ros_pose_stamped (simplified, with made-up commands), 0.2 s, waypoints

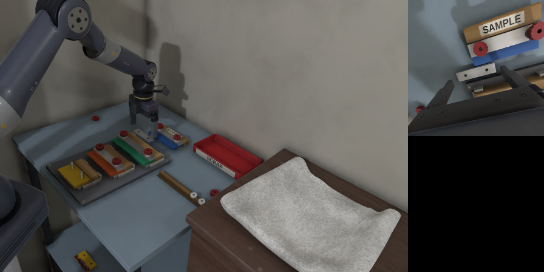R 569 -218 39, -1 0 -100, -55 -83 0, 110. Camera -380 -543 652, 84 9 -53, 17 -98 10
pose: {position: {x: 0.5687, y: -0.2181, z: 0.0393}, orientation: {x: 0.957, y: -0.289, z: -0.003, w: 0.000}}
gripper: {position: 0.1099}

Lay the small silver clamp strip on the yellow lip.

pose: {position: {x: 0.5696, y: -0.2182, z: 0.0215}, orientation: {x: 0.957, y: -0.289, z: 0.002, w: -0.002}}
